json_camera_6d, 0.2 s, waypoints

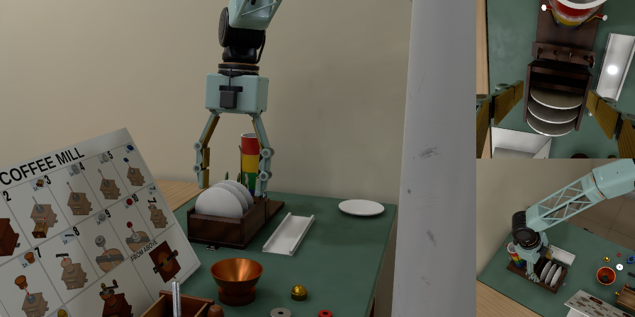R -15 56 1172, -6 99 13, 94 10 -33, 120. Base. Camera 454, -1 -97 -25
{"arm": {"position": [-0.015, 0.056, 1.172], "rotation": [0.338, -0.101, 0.936, 0.939, 0.105, -0.328], "gripper": 0.120}, "base": [0.000, 0.000, 0.000]}

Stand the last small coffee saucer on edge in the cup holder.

{"arm": {"position": [-0.006, 0.018, 1.162], "rotation": [0.286, -0.237, 0.928, 0.955, 0.154, -0.255], "gripper": 0.126}, "base": [0.000, 0.000, 0.000]}
